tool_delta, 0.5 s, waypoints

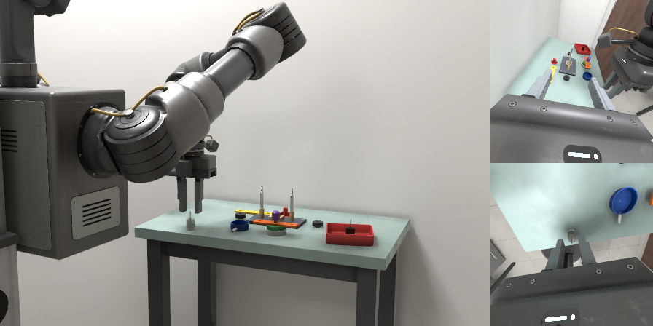R -122 325 1361, 0 100 0, 94 0 -34, 27. L -134 246 1514, 89 26 -37, -38 0 -92, 70. Base. Camera 379, 0 16 99, 100 -1 0

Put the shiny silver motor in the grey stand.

R498501530500500508500 L500500500 B500500500
